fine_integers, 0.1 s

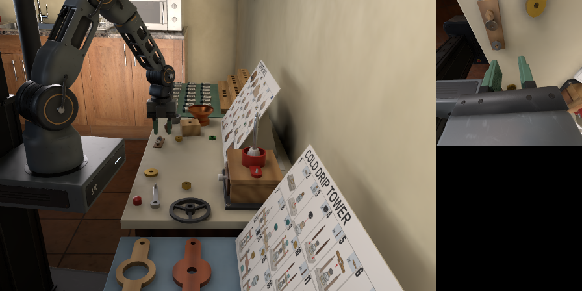R 272 314 70, 2 -7 -100, 99 17 1, 33. Base. Camera 574 -840 547, -9 91 -41, 99 11 3
27188,31393,7010,19839,23543,-599,3346,0,0,0

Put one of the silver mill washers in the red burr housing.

24896,32875,6202,20513,23699,70,3346,7,2,1
